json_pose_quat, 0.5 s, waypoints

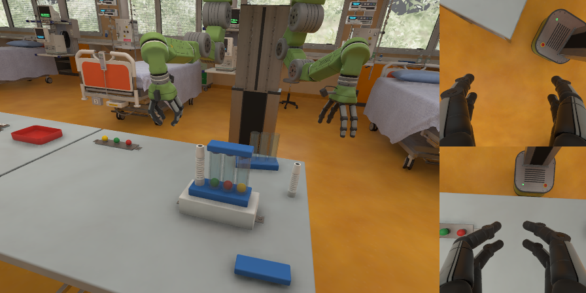R 537 -234 130, -27 0 -96, -7 100 2, 36, tips 18 -27 147, 18 25 146, -18 25 146, -18 -25 146. L 383 361 137, 1 -1 -100, -91 -40 -1, 126, tips 18 74 147, 18 -74 147, -18 -74 147, -18 74 147. Base. Camera 1302 171 415, -88 -23 -41, -28 96 5
{"right": {"position": [0.537, -0.234, 0.130], "rotation": [0.135, 0.037, -0.990, -0.004], "gripper": 0.036, "thumb": [0.018, -0.027, 0.147], "index": [0.018, 0.025, 0.146], "middle": [-0.018, 0.025, 0.146], "ring": [-0.018, -0.025, 0.146]}, "left": {"position": [0.383, 0.361, 0.137], "rotation": [0.001, -0.838, 0.546, -0.006], "gripper": 0.126, "thumb": [0.018, 0.074, 0.147], "index": [0.018, -0.074, 0.147], "middle": [-0.018, -0.074, 0.147], "ring": [-0.018, 0.074, 0.147]}, "base": [0.000, 0.000, 0.000]}

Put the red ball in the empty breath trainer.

{"right": {"position": [0.547, -0.267, 0.125], "rotation": [0.166, 0.344, -0.922, 0.057], "thumb": [0.018, -0.026, 0.147], "index": [0.018, 0.026, 0.146], "middle": [-0.018, 0.026, 0.146], "ring": [-0.018, -0.026, 0.146]}, "left": {"position": [0.383, 0.362, 0.137], "rotation": [0.002, -0.838, 0.546, -0.004]}}
